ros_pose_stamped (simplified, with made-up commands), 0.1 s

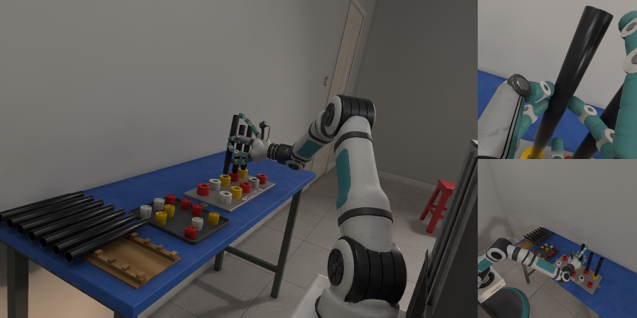R 639 -488 188, 100 8 -1, 5 -81 -58, 66, tips 0 -18 146, 97 -32 140, 12 17 147, -50 68 147, -17 -6 147. Base. Camera 46 652 475, 42 -87 -26, -87 -47 17
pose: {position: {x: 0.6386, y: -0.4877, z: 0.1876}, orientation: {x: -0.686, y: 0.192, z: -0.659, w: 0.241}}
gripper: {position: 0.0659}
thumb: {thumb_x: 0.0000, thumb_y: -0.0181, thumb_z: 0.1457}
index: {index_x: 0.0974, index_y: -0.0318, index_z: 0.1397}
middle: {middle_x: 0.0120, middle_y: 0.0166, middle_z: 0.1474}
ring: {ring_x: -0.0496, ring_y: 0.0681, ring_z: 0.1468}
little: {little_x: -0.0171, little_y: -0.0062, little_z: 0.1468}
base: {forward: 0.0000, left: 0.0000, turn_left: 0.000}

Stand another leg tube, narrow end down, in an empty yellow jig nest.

pose: {position: {x: 0.6406, y: -0.4858, z: 0.1808}, orientation: {x: -0.696, y: 0.189, z: -0.651, w: 0.238}}
gripper: {position: 0.0510}
thumb: {thumb_x: 0.0000, thumb_y: -0.0127, thumb_z: 0.1431}
index: {index_x: 0.0975, index_y: -0.0319, index_z: 0.1397}
middle: {middle_x: 0.0033, middle_y: 0.0034, middle_z: 0.1391}
ring: {ring_x: -0.0496, ring_y: 0.0682, ring_z: 0.1467}
little: {little_x: -0.0113, little_y: -0.0027, little_z: 0.1437}
base: {forward: 0.0002, left: 0.0000, turn_left: 0.000}
